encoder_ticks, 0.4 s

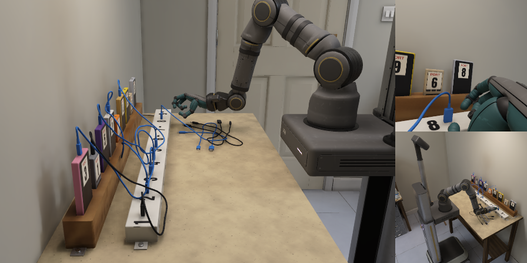R joints 43 50 -3 115 -34 -68 53, 505 -258 886, 78 24 -58, 56 -69 47, 13, tips 15 21 91, 14 58 92, 6 36 62. Torso joints 564. Base. Camera 472 986 1243, -3 -94 -33, -100 3 1
2534,2618,2018,3354,1660,1275,2653,13,15,21,91,14,58,92,6,36,62,564,0,0,2048

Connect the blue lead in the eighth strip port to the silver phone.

2504,2608,1915,3278,1386,1228,2540,14,15,21,91,14,58,91,6,37,61,564,0,0,2048
